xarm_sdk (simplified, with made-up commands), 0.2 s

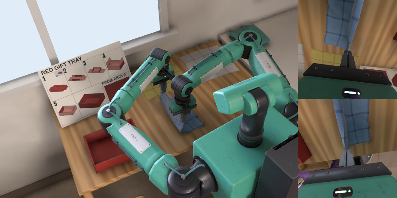R 424 15 858, -1 0 -100, -13 -99 0, 2. L 633 -12 856, 0 0 -100, 11 99 0, 2. Base. Camera -402 554 2040, 63 -29 -72, -51 -86 -9
right.set_servo_cartesian([423.7, 15.3, 857.5, -179.8, 0.3, -7.4])
right.set_gripper_position(15)
left.set_servo_cartesian([632.6, -12.1, 856.4, -179.9, -0.2, 173.7])
left.set_gripper_position(15)
base.move(0.0, 0.0, 0.0)

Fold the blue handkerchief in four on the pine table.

right.set_servo_cartesian([421.6, -0.3, 847.4, -179.8, 0.4, -7.4])
right.set_gripper_position(0)
left.set_servo_cartesian([630.3, -27.4, 846.2, -179.6, 0.1, 173.6])
left.set_gripper_position(0)
base.move(0.0, 0.1, 0.0)
